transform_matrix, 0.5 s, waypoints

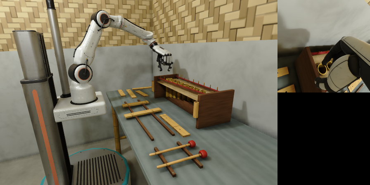R 704 132 237, 1 -2 -100, 69 -73 2, 26, tips 21 33 177, 22 100 178, 9 62 105, -14 57 94, -30 55 85. Base. Camera 111 -1031 434, 28 91 -29, 95 -31 -4
matrix: 0.727 0.687 0.013 0.704 0.687 -0.726 -0.021 0.132 -0.005 0.024 -1.000 0.237; gripper: 0.026; thumb: 0.021 0.033 0.177; index: 0.022 0.100 0.178; middle: 0.009 0.062 0.105; ring: -0.014 0.057 0.094; little: -0.030 0.055 0.085
base: 0.000 0.000 0.000

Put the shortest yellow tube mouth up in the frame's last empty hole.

matrix: 0.702 0.712 0.005 0.699 0.712 -0.702 -0.010 0.320 -0.004 0.010 -1.000 0.182; index: 0.021 0.100 0.178; middle: 0.009 0.061 0.105; little: -0.030 0.055 0.084
